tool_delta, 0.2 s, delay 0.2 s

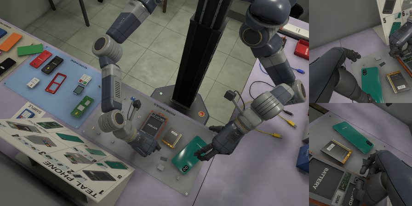R 18 842 272, 12 98 16, 85 -2 -52, 6, tips 18 31 106, 18 62 108, 7 43 71, -10 41 63, -22 40 57. L 215 715 246, -35 91 20, 51 0 86, 96, tips 15 12 123, 23 -106 124, 6 -106 125, -10 -40 66, -22 -39 60. Base. Camera 880, 4 87 49, 100 -5 0

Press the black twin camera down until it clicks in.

R498508507497512499499t500500500i500499500m500500503r500500503l500500503 L499499500500500500500t500500500i499500500m500500500r500500500l500500500 B500500500
